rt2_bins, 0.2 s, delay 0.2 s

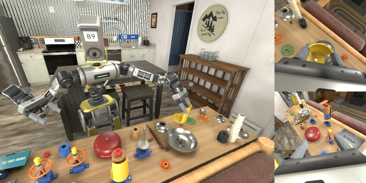R 270 -352 284, 65 55 -52, 67 -74 5, 90. L 618 315 245, 61 15 -78, 22 -98 -2, 68. Base. Camera 933 -339 685, -70 56 -45, 62 79 2

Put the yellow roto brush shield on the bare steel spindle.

0 128 129 92 122 139 138 57 122 93 144 127 124 110 121 128 128 128
